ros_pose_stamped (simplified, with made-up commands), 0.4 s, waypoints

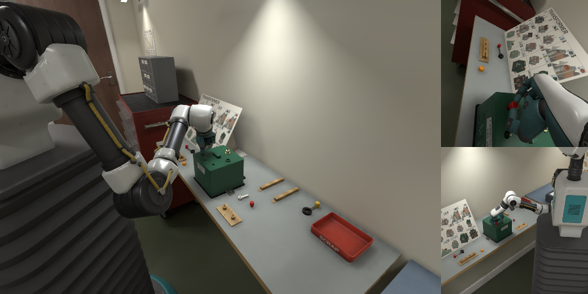R 420 -273 935, 3 1 -100, 94 35 3, 4, tips 18 33 106, 18 59 108, 7 45 63, -11 43 56, -22 42 51. Base. Camera -262 -600 1333, 84 31 -44, 33 -94 -3
pose: {position: {x: 0.4204, y: -0.2732, z: 0.9354}, orientation: {x: 0.570, y: 0.822, z: 0.012, w: 0.012}}
gripper: {position: 0.0035}
thumb: {thumb_x: 0.0177, thumb_y: 0.0332, thumb_z: 0.1060}
index: {index_x: 0.0182, index_y: 0.0589, index_z: 0.1080}
middle: {middle_x: 0.0068, middle_y: 0.0446, middle_z: 0.0629}
ring: {ring_x: -0.0106, ring_y: 0.0425, ring_z: 0.0555}
little: {little_x: -0.0223, little_y: 0.0424, little_z: 0.0510}
base: {forward: 0.0000, left: 0.0000, turn_left: 0.000}

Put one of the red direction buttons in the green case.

pose: {position: {x: 0.4205, y: -0.2732, z: 0.9243}, orientation: {x: 0.570, y: 0.822, z: 0.014, w: 0.015}}
gripper: {position: 0.0000}
thumb: {thumb_x: 0.0180, thumb_y: 0.0408, thumb_z: 0.1024}
index: {index_x: 0.0202, index_y: 0.0491, index_z: 0.1028}
middle: {middle_x: 0.0067, middle_y: 0.0446, middle_z: 0.0628}
ring: {ring_x: -0.0108, ring_y: 0.0428, ring_z: 0.0553}
little: {little_x: -0.0219, little_y: 0.0424, little_z: 0.0509}
base: {forward: 0.0000, left: 0.0001, turn_left: 0.000}
